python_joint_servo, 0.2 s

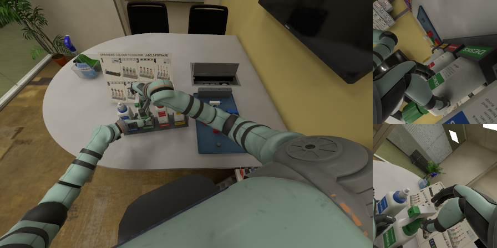R joints 44 22 -36 110 34 -82 60, 540 -11 254, 38 17 -91, 83 36 42, 46, tips 13 10 105, 20 68 105, 5 68 105. L joints 34 23 -37 78 118 -39 -148, 548 -3 127, 83 -50 -24, 52 85 0, 50, tips 13 -7 104, 17 -70 105, 3 -70 105. Torso joints 285. Base. Head -24 53. Camera 103 -30 650, 49 -24 -84, -40 -92 3
right.servo_j([0.767, 0.388, -0.632, 1.916, 0.600, -1.436, 1.049])
right.gripper.move(0.046)
right.move_thumb(0.013, 0.010, 0.105)
right.move_index(0.020, 0.068, 0.105)
right.move_middle(0.005, 0.068, 0.105)
left.servo_j([0.586, 0.402, -0.638, 1.358, 2.054, -0.682, -2.580])
left.gripper.move(0.050)
left.move_thumb(0.013, -0.007, 0.104)
left.move_index(0.017, -0.070, 0.105)
left.move_middle(0.003, -0.070, 0.105)
torso.move(0.285)
base.move(0.000, 0.000, 0.000)
head.move(-0.414, 0.918)

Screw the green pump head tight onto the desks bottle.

right.servo_j([0.768, 0.396, -0.629, 1.921, 0.614, -1.432, 1.040])
left.servo_j([0.586, 0.400, -0.635, 1.352, 2.060, -0.689, -2.585])
left.gripper.move(0.035)
left.move_thumb(0.015, -0.033, 0.099)
left.move_index(0.017, -0.055, 0.103)
left.move_middle(0.003, -0.063, 0.103)
